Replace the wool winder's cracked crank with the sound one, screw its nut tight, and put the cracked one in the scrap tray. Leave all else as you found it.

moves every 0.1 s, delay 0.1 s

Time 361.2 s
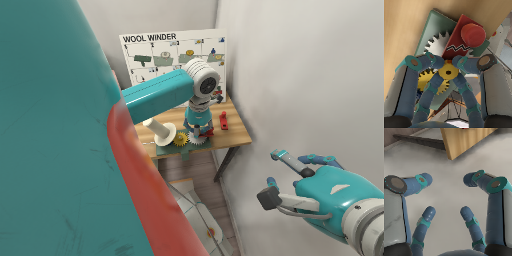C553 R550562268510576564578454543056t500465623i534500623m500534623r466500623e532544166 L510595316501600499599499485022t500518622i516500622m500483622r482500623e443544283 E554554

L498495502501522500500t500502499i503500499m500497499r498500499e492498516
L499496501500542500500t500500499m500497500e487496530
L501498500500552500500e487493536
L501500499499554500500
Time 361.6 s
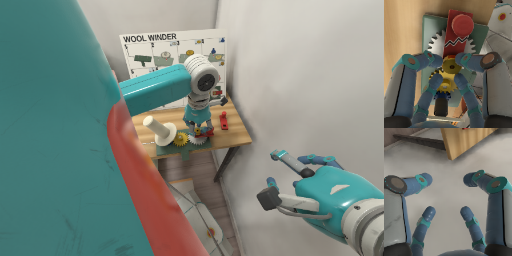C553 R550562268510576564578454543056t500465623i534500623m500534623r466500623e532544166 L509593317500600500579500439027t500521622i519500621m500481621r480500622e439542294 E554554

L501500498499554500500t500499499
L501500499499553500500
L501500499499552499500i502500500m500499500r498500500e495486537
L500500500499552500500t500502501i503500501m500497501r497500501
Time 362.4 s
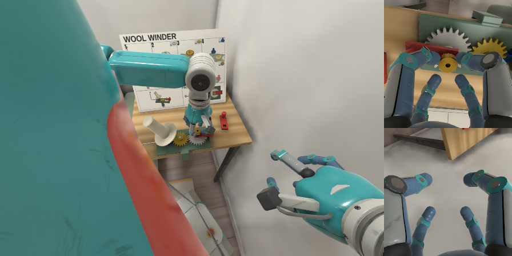C553 R550562268510576564578454543056t500465623i534500623m500534623r466500623e532544166 L509593317500600500437500422033t500523623i523500623m500477623r477500623e437530322 E554554

L500500500499552500500t500501500i501500500m500499500
L500501499500552499500
L500501499500552499500
L500501500499553500500
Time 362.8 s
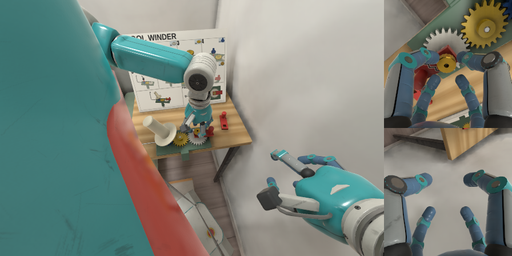C553 R550562268510576564578454543056t500465623i534500623m500534623r466500623e532544166 L509592316500600500401500490035t500524623i524500623m500476623r476500623e439523332 E554554

L501501500499552500500
L501501500500552500500
L500500500500552500500
L500500499499552500500
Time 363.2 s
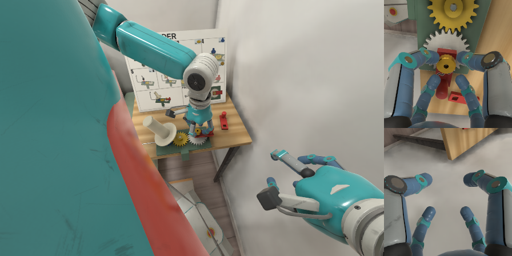C553 R550562268510576564578454543056t500465623i534500623m500534623r466500623e532544166 L509592317500600500422499563035t500524623i524500623m500476623r476500623e444516340 E554554

L500501500499552500500
L500501500500552499500
L500501500500552499500
L500501499500553500500
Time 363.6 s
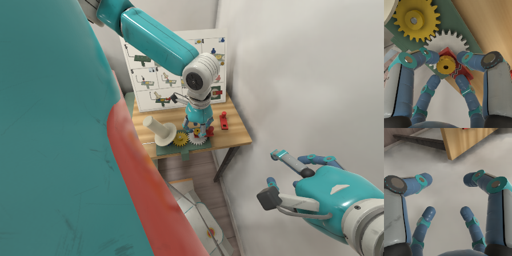C553 R550562268510576564578454543056t500465623i534500623m500534623r466500623e532544166 L509592317500600500490500600035t500524623i524500623m500476623r476500623e449509345 E554554

L500501499500552500500
L500501500499552500500
L500500500499552500500
L500500500500553499500
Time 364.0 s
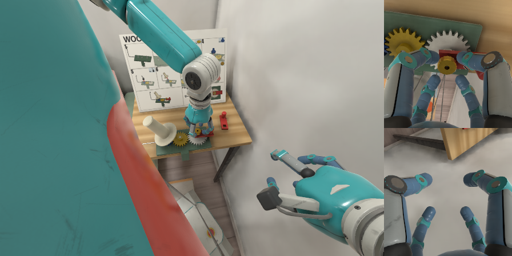C553 R550562268510576564578454543056t500465623i534500623m500534623r466500623e532544166 L509592317500600500563500577035t500524623i524500623m500476623r476500623e455503349 E554554

L500501499500553499500
L500502499500552500500
L500502499500552500500
L500502500500552500500
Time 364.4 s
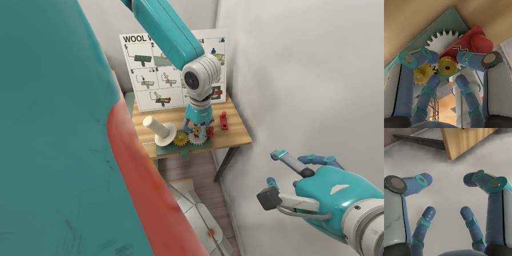C553 R550562268510576564578454543056t500465623i534500623m500534623r466500623e532544166 L509593316500600500600500509035t500524623i524500623m500476623r476500623e462497352 E554554

L500502500499552500500
L500503499499549499500
L501505498500531499500
L502506498
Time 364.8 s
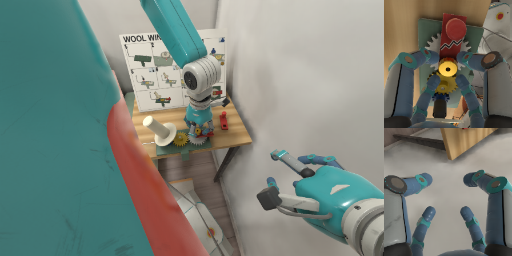C553 R550562268510576564578454543056t500465623i534500623m500534623r466500623e532544166 L509594316501600500584500446035t500524623i524500623m500476623r476500623e469493352 E554554

hold
L500502499
hold
hold
L498503500t500492500i492500500m500508500r508500500e503496501
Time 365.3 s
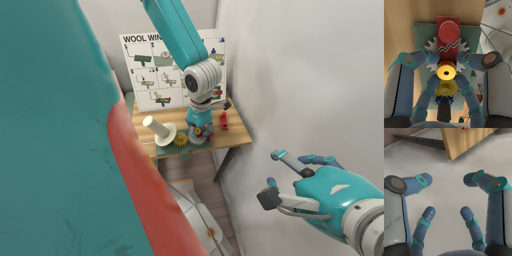C553 R550562268510576564578454543056t500465623i534500623m500534623r466500623e532544166 L510595316501600500584500446035t500524623i524500623m500476623r476500623e469493352 E554554

L497504501t500496499i494500498m500507498r506500498e504495501
Lt500483492i476500488m500525487r524500488
L499501501500497500500t500496500i496500500m500500499r499500500
L500501500500478500500t500496499i494500498m500507497r507500497e496500501
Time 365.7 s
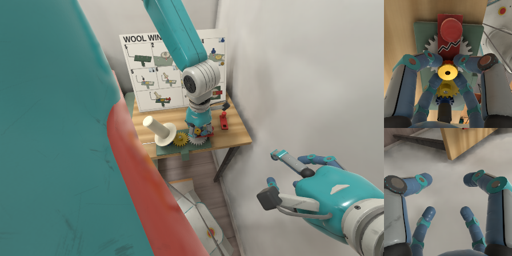C553 R550562268510576564578454543056t500465623i534500623m500534623r466500623e532544166 L509596316500600500584500446022t500517621i517500621m500482622r482500622e470493352 E554554

L500500500500457501500t500482490i474500484m500527483r527500483
L499501500500448501500t500470476i460500462m500542462r542500462e479514498
L499501500500446500500t500468472i458500455m500544455r543500455
L499500500501446500500i459500457m500543456r543500457
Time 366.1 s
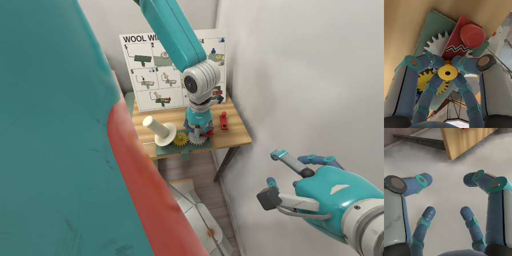C553 R550562268510576564578454543056t500465623i534500623m500534623r466500623e532544166 L509596316500600500600500506019t500516621i516500621m500483621r483500621e463498351 E554554

L499500500501446501500t500469474m500543457r542500457
L499500500500446501500i459500458
L499500501500446500500
L499500500501446500500
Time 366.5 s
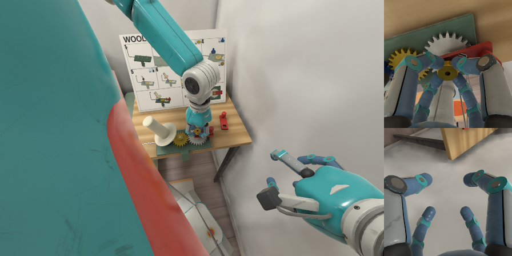C553 R550562268510576564578454543056t500465623i534500623m500534623r466500623e532544166 L509596316500600500564500577019t500515621i516500621m500483621r483500621e456504348 E554554

L500500500501446500500
L500500501500446500500
L500500501500446500500
L500500501501446501500
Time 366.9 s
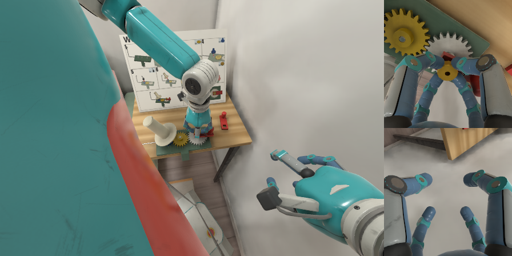C553 R550562268510576564578454543056t500465623i534500623m500534623r466500623e532544166 L509596316500600500489500599019t500515621i516500621m500483621r483500621e449511344 E554554

L500500501501446501500
L500500501500446500500
L500500501500446500500
L500500502501446500500
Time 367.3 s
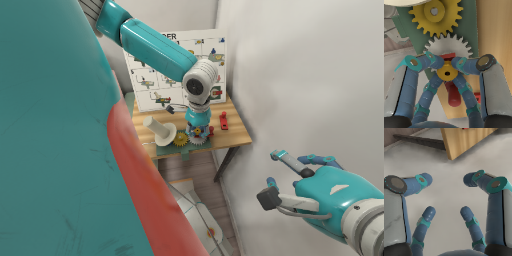C553 R550562268510576564578454543056t500465623i534500623m500534623r466500623e532544166 L509596316500600499420500560019t500515621i516500621m500483621r484500621e444518338 E554554

L500500502501446501500
L500500502501446501500
L500500502501446500500
L500500503501446500500
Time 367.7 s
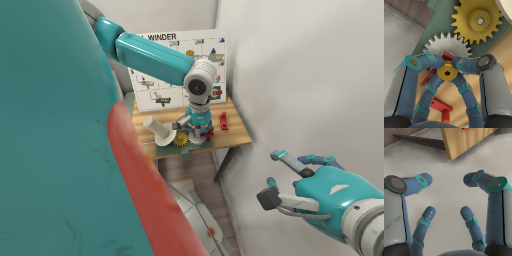C553 R550562268510576564578454543056t500465623i534500623m500534623r466500623e532544166 L509596316499600500402499483019t500515621i516500621m500483621r484500621e439525330 E554554

L499500503501446500500
L499500503501445500500
L499500503501446501500
L499501503501446501500
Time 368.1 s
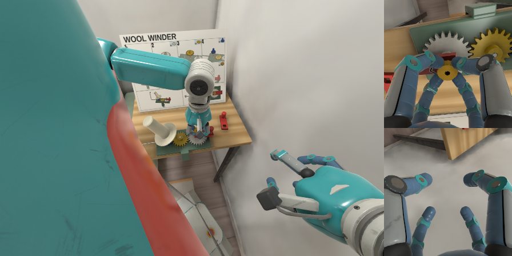C553 R550562268510576564578454543056t500465623i534500623m500534623r466500623e532544166 L509595316500600499445499416019t500515621i516500621m500483621r484500621e436533319 E554554

L498501503501446500500i458499457r541499458
L498501503501445500500
L498501503501446501500
L497501503501446501500
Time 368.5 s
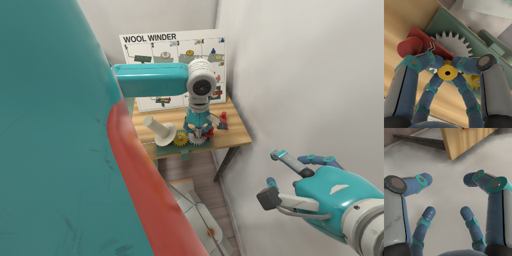C553 R550562268510576564578454543056t500465623i534500623m500534623r466500623e532544167 L510595316501600499523499403019t500516621i516500621m500484621r484500621e437539304 E554554

L497501503501446501500
L497501503501446501500e509509466
L496501503501446501500
L496501503501446501500
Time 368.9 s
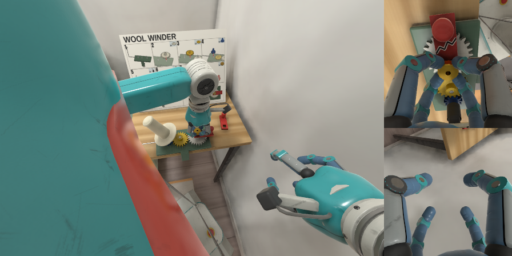C553 R550562268510576564578454543056t500465623i534500623m500534623r466500623e532544167 L510595316501600499587499450019t500516621i516500621m500484621r483500621e441543288 E554554

L496501503502445501500
L496501503502445501500e528501453
L496501502501450501500e530498456
L496500501501469501500
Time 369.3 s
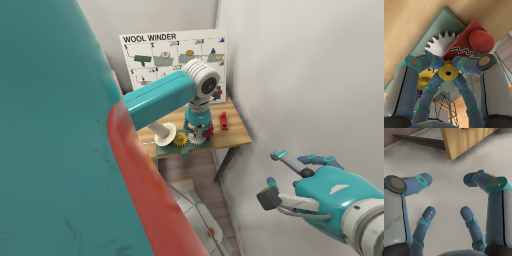C553 R550562268510576564578454543056t500465623i534500623m500534623r466500623e532544167 L510595316501600499596499529019t500516621i515500621m500484621r483500621e452544270 E554554

L496499502501489501500
hold
hold
hold
